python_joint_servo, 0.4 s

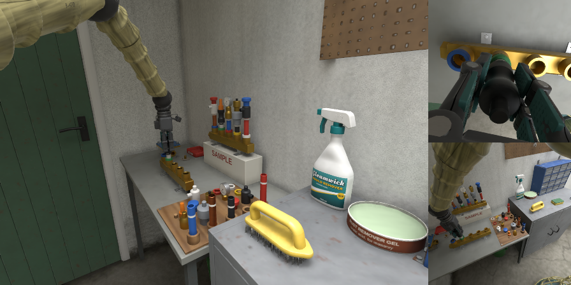R joints 117 -14 0 67 8 -49 60, 924 -42 145, 1 -1 -100, -80 -60 0, 32. Torso joints 727. Camera 15 -543 449, 92 27 -28, 27 -96 -4
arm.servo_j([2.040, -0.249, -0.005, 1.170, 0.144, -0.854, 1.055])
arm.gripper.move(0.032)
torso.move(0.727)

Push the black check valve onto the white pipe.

arm.servo_j([2.038, -0.249, -0.006, 1.165, 0.144, -0.866, 1.056])
arm.gripper.move(0.048)
